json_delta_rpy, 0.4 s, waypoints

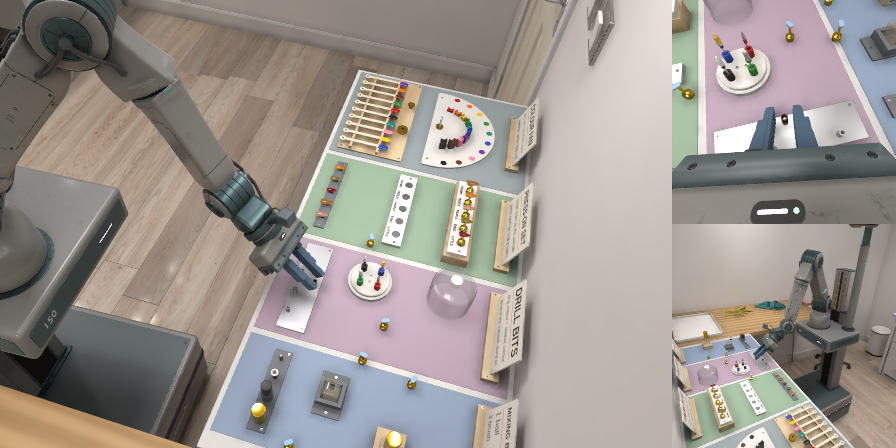R 603 122 34, 73 -16 -67, -21 -98 1, 20. Base. Camera 720 -396 877, -10 61 -79, 97 23 6

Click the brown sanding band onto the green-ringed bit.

{"arm": {"position": {"x": -0.2, "y": -0.2, "z": -4.2}}, "base": {"forward": 0.2, "left": 0.0, "turn_left": 0.0}}
